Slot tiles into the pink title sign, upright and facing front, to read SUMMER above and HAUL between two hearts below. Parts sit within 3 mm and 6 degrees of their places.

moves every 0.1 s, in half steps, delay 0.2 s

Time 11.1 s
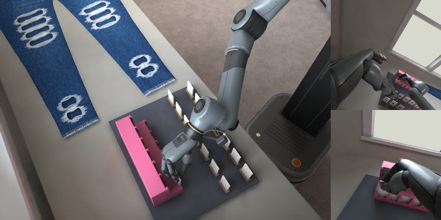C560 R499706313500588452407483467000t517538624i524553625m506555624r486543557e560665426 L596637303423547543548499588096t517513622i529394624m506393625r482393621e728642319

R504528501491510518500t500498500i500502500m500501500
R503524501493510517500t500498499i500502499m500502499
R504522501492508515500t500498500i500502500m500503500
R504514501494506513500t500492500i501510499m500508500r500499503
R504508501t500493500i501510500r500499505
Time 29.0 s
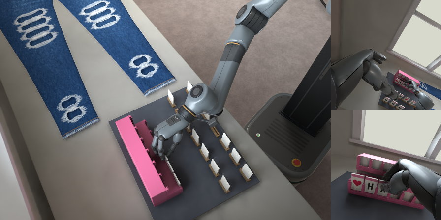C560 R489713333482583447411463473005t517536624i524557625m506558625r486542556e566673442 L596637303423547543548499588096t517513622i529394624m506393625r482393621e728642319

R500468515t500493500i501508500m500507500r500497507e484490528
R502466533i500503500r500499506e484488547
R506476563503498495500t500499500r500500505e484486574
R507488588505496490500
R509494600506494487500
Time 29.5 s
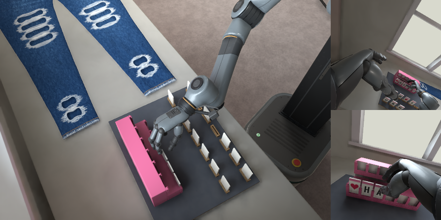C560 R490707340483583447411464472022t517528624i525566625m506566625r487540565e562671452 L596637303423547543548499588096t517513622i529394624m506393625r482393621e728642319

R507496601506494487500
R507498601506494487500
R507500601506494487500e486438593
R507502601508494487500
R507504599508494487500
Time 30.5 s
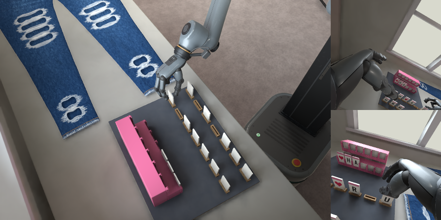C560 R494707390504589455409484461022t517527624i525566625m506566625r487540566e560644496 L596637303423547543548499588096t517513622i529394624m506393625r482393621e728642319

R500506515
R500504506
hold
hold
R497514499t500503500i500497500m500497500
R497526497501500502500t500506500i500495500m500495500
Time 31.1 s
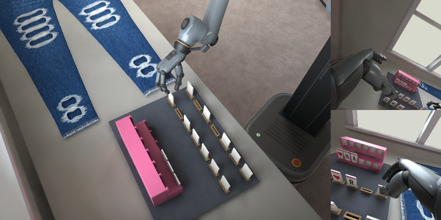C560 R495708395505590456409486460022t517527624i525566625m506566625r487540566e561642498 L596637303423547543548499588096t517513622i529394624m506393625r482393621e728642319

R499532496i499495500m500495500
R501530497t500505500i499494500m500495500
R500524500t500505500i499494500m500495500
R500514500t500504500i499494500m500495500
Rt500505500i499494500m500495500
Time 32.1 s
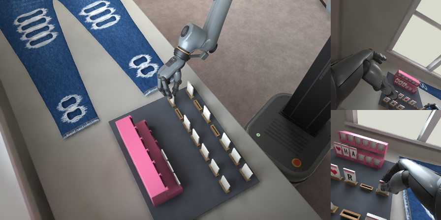C560 R494716394505590456409485460001t516537624i524554626m506555625r487540566e563649495 L596637303423547543548499588096t517513622i529394624m506393625r482393621e728642319

R496472487498500501500t502514495r500500497
R493464471497500499500t502515495i499491497m500493497r500500497
R485462442495500497500t502514495r500500497
R478464419492498496500e459502452
R476468405490498495500r500500497e457510438
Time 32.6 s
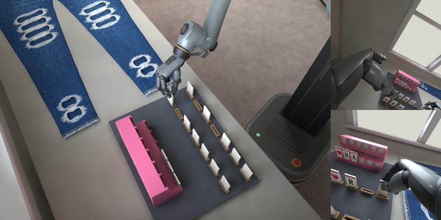C560 R493710390505589455409486461000t517539623i524554625m506554624r487540562e559646492 L596637303423547543548499588096t517513622i529394624m506393625r482393621e728642319

R474470399488500495500e463516430
R476472399486500496500
R474472399486498496500r500501498
R476476407491498497500
R480482418493500498500
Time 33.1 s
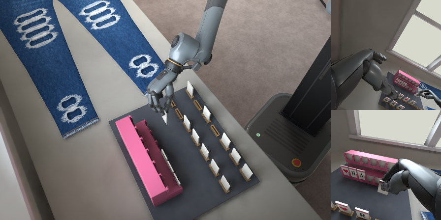C560 R487702363510584446409485461000t517539623i524554625m506554624r487540559e549650473 L596637303423547543548499588096t517513622i529394624m506393625r482393621e728642319

R486488437496500499500r500501499
R490494457
R493498477498500501500
R496500489
R498500494
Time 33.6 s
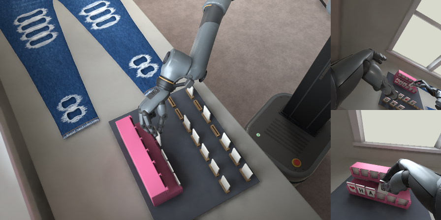C560 R483698345512581442409485461000t517539623i524554625m506554624r487542557e546652460 L596637303423547543548499588096t517513622i529394624m506393625r482393621e728642319

hold
R500502500
hold
R501500502
hold
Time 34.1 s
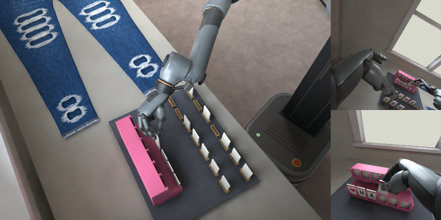C560 R482699344512581442409485461000t517539623i524554625m506554624r487542557e546653459 L596637303423547543548499588096t517513622i529394624m506393625r482393621e728642319

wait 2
R501502502
R503506503
R505510503499502498500m500494498r500501499
R505510503
R503510503
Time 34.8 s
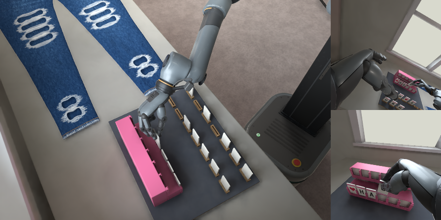C560 R483700345512580442409485461000t517539623i524554625m506554624r487542557e546653459 L596637303423547543548499588096t517513622i529394624m506393625r482393621e728642319

R501510502498500501500
R498510501
R496506501
R496504501502500499500
R496504499503500501500
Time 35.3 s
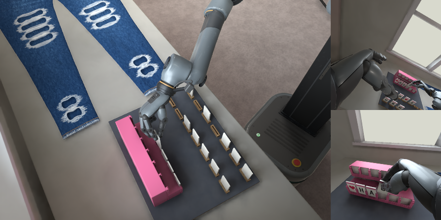C560 R483702345512580441409485462000t517539623i524554625m506554625r486543556e547655459 L596637303423547543548499588096t517513622i529394624m506393625r482393621e728642319

R499506498505500503500
R503506495510500505500
R504506494511500507500
R504506494509500508500
R504506494506502506500
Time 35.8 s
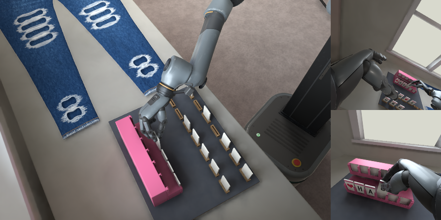C560 R483704345509584446409484461000t517539624i524554625m506554625r486543556e547655457 L596637303423547543548499588096t517513622i529394624m506393625r482393621e728642319

R504504492506504506500
R504506494507504508500
R506504494507502508500
R504504494504502507500
hold
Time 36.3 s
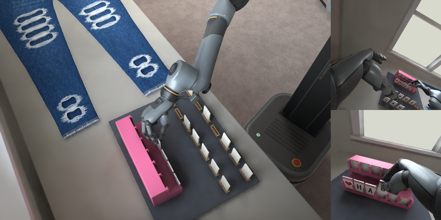C560 R484706343502587451409481462000t517539624i524554625m506554625r486543556e549658454 L596637303423547543548499588096t517513622i529394624m506393625r482393621e728642319

hold
R500504500499500503500t502514495
R503522501494506513500t501507498i500496499m500497499
R506540500488512523500t500499500i500501500m500501500
R507538502486512523500e571566479
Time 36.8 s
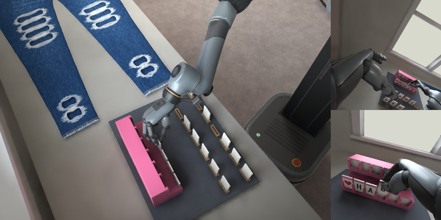C560 R484707343496587450410475464000t517539624i524554625m506554625r486543556e552662453 L596637303423547543548499588096t517513622i529394624m506393625r482393621e728642319

R507526502490508516500t500498500i500501500m500502500e553546483
R504514501496504508500t500498500i500502500m500502500e532526488
R502504499499502503500t500497500i500503500m500503500e513510494
R500490500t500492500i501510499m500509499r500498504e499498504
R503480501t500492500i501510499m500509499r500499505e491494511
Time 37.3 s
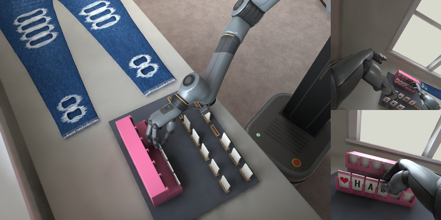C560 R484713343482582446412463472007t516535624i524558626m506558625r486543556e564672450 L596637303423547543548499588096t517513622i529394624m506393625r482393621e728642319

R513468496r500499505e490492514
R530466488501498497500i500503500r500499506
R554474478504498494500r500499505
R576486469507496489500r500499505
R588494465508494487500
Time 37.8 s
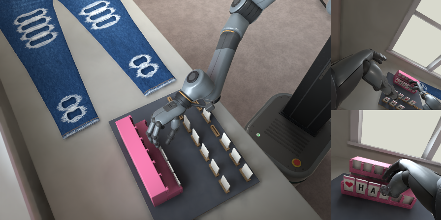C560 R491706341484583447411464471023t516528624i525567625m506566624r487541564e562671453 L596637303423547543548499588096t517513622i529394624m506393625r482393621e728642319

R590498465510492484500e498500494
R590502465510492484500e498500488
R585504464510492484500e502502480
R584506467508494487500e508506479
R578506469507496489500
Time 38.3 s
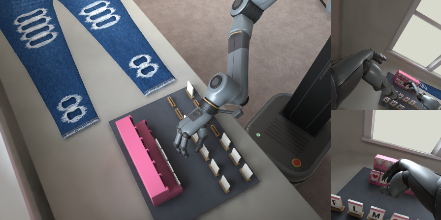C560 R515706332499588453409479463023t516527624i525567625m506566624r487540567e563672450 L596637303423547543548499588096t517513622i529394624m506393625r482393621e728642319

R562506476504496492500
R543506482
R526508490
R513506496
R506504498
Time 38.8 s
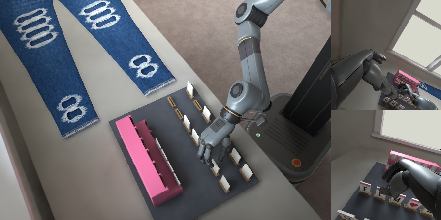C560 R530708326505590456409485460023t516527624i525567625m506566624r487540567e566674446 L596637303423547543548499588096t517513622i529394624m506393625r482393621e728642319

R502502499
hold
hold
R498512501t500506500i499494500m500495500
R498524501
R500532500i499494500
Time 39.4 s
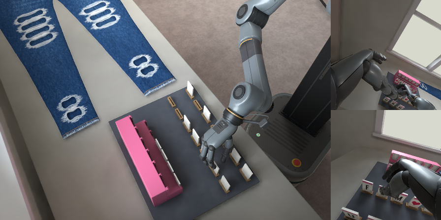C560 R530709326505590456409485460023t516527624i525567625m506566624r487540567e567675446 L596637303423547543548499588096t517513622i529394624m506393625r482393621e728642319

R500530500t500505500i499494500m500495500
R500524500t500505500i499494500m500495500
R500514500t500505500i499493500m500495500
Rt500505500i499494499m500495500
R500500500499500498500t500505500m500495500
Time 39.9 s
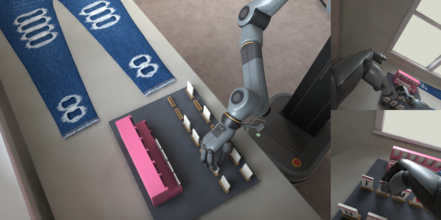C560 R530716326505590456409486460005t516536624i524557625m506558625r487540567e569676445 L596637303423547543548499588096t517513622i529394624m506393625r482393621e728642319

Rt500500499i500498499m500495500
Rt501505498i500496499m500499499
R500492500t502511496i499493498m500497498r500500498
R498484501t502517494i499491497m500496497r500500497e490494503
R487470506m500495497e483490507
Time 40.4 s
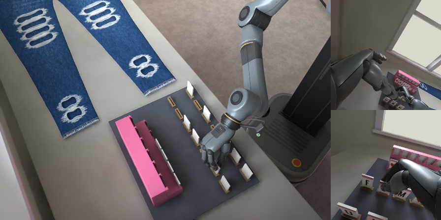C560 R530716326506590456409486460001t516537624i524554625m506554625r487540567e569676445 L596637303423547543548499588096t517513622i529394624m506393625r482393621e728642319

R473462515r500500497e478486516
R454456525497500499500r500500497e473482526
R438458535495500497500e469478533
R429460542493500498500r500500497e468474538
R427462542493500498500
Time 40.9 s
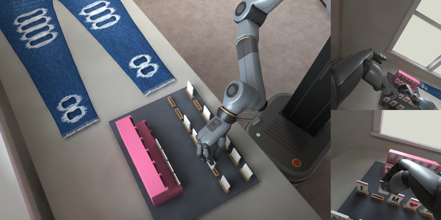C560 R523707329506589455409486461000t516539623i524553625m506555624r487540562e563672450 L596637303423547543548499588096t517513622i529394624m506393625r482393621e728642319

R426464543492498496500
R425468541491498497500m500494497r500501497
R424472543491500497500
R424474543492500496500
R422476544492500496500e469458529
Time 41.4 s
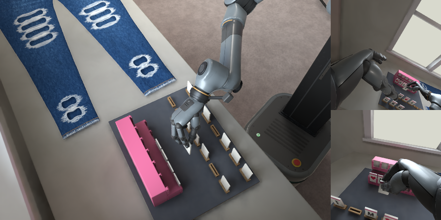C560 R503698340509585448409485461000t516539623i524553625m506555624r487541558e555664460 L596637303423547543548499588096t517513622i529394624m506393625r482393621e728642319

R422482544493500498500r500501499e470458524
R424496543493500498500e475462519
R431506539e480470509
R448518529497500499500
R472524517
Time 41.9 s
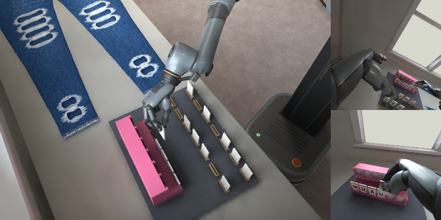C560 R483694352512581443409486461000t516539623i524553625m506554624r487542556e548654465 L596637303423547543548499588096t517513622i529394624m506393625r482393621e728642319

R490522507
R499514503
R500506500
hold
hold
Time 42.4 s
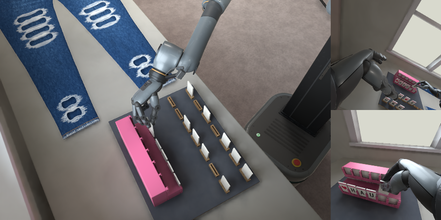C560 R477698355512581442409486461000t516539623i524553625m506554624r486542556e547653464 L596637303423547543548499588096t517513622i529394624m506393625r482393621e728642319

R500500500
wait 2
R502502499498502501500
R504506499497504499500
R504510501497504497500
R504510501495504497500
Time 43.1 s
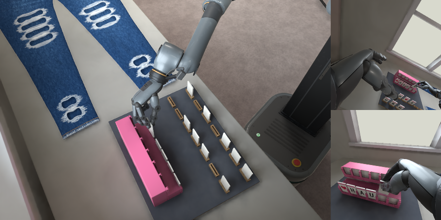C560 R478699355511580441408486463000t516539623i524553625m506554624r486542556e548655464 L596637303423547543548499588096t517513622i529394624m506393625r482393621e728642319

R504512501496504499500
R503512501
R500508500
R496504499
R494504500502500499500
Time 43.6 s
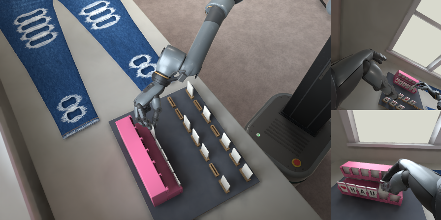C560 R478702355511578439407486465000t516539623i524553625m506554624r486542556e550658464 L596637303423547543548499588096t517513622i529394624m506393625r482393621e728642319

R496506499504500501500
R499506498505500503500
R503506495508500504500t503515495i499490496r500501500
R503506495508500506500
R504506494509502508500
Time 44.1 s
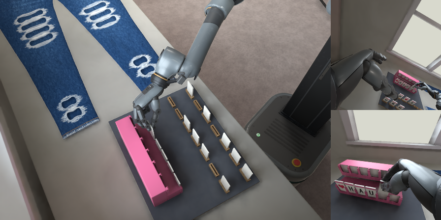C560 R478704354510581442408486465000t516538623i524553625m506554624r486542556e550658462 L596637303423547543548499588096t517513622i529394624m506393625r482393621e728642319

R504506494509502508500
R504506494509502508500
R506506492507502508500
R506506492507502508500
R503504495506502506500
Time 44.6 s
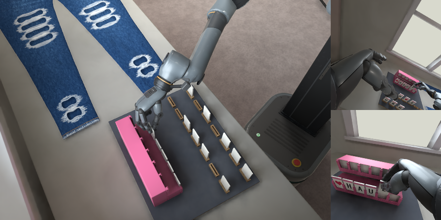C560 R478705353503586448408482465000t516538623i524553625m506554624r486543556e552661459 L596637303423547543548499588096t517513622i529394624m506393625r482393621e728642319

hold
R500500500
hold
Rt503514496i499491497m500495498
R502514499496504508500t501507498i500496498m500498499
R504534501490512520500t500499500i500500499m500500499
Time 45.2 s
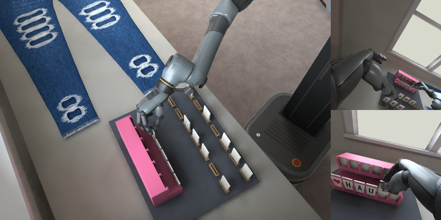C560 R479706352500587451408481465000t516538624i524553625m506554624r486543556e553662458 L596637303423547543548499588096t517513622i529394624m506393625r482393621e728642319

R507542502486514523500i500501500m500501500
R506532500489510518500t500498500i500501500m500501500
R504518501495506510500t500498500i500502500m500502500
Rt500497500i500503500m500503500
R500496500t500491500i501511500m500510500r500498504
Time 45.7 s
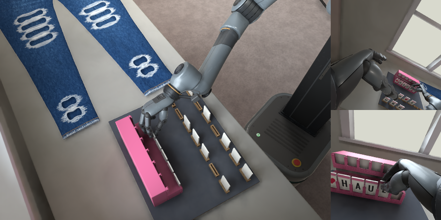C560 R479713352484582445410465475004t516536624i524556625m506556625r486543556e567674453 L596637303423547543548499588096t517513622i529394624m506393625r482393621e728642319

R500484500r500499505
R508470499t501494500i501507499m500506500r500499505
R523462499502498499500r500499506
R546468500504496494500
R568482503507492489500r500499504e494488546
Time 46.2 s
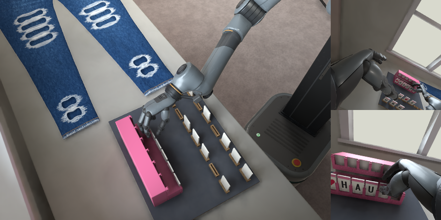C560 R480709352483582445410465476022t517528624i525566625m506566624r487542561e566674455 L596637303423547543548499588096t517513622i529394624m506393625r482393621e728642319

R583494503510490486500e494486546
R587500502512488484500
R586502500513488483500r500500501
R582504499512490484500
R571508500509492489500
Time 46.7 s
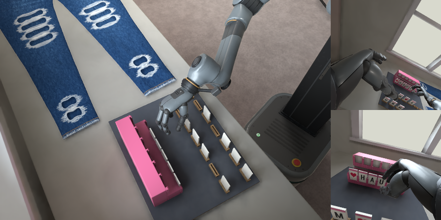C560 R500706353496587451409477466022t517527624i525566624m506566624r487540566e566671466 L596637303423547543548499588096t517513622i529394624m506393625r482393621e728642319

R555508501504496492500
R534508502
R519508500
R508504499500498500500
R502502499
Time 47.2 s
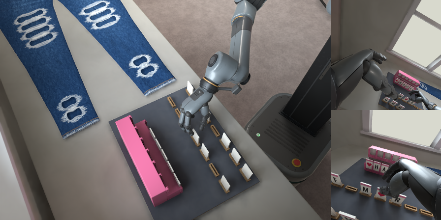C560 R515708353505589455409486461022t517527624i525566624m506566624r487541567e569672469 L596637303423547543548499588096t517513622i529394624m506393625r482393621e728642319

R500502500
hold
hold
R498502501t500501500
R497512499t500506500i500496500m500495500
R497524499
